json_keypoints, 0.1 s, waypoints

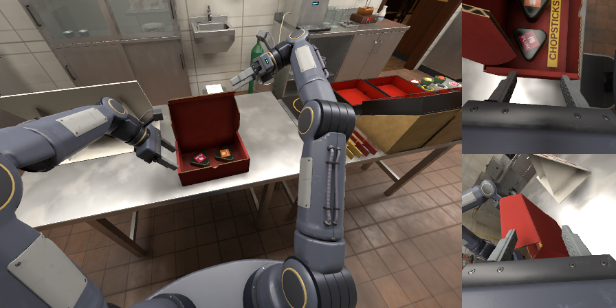R 602 -167 253, -4 91 -42, 75 -25 -61, 72. L 485 74 84, 2 -52 -85, -100 -3 0, 70. Base. Camera 49 -20 548, 65 -16 -74, -23 -97 0
{"right": {"points": [607.1, -275.9, 304.0, 567.6, -155.6, 281.5, 637.3, -178.7, 225.4]}, "left": {"points": [483.4, 136.0, 186.7, 440.4, 72.5, 84.0, 530.4, 74.9, 84.3]}, "base": [0.0, 0.0, 0.000]}

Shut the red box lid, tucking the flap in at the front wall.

{"right": {"points": [602.4, -249.8, 301.3, 562.2, -129.8, 278.6, 632.4, -152.4, 222.8]}, "left": {"points": [482.5, 134.0, 177.1, 439.0, 72.6, 73.3, 529.4, 75.0, 73.4]}, "base": [0.0, -0.1, 0.000]}
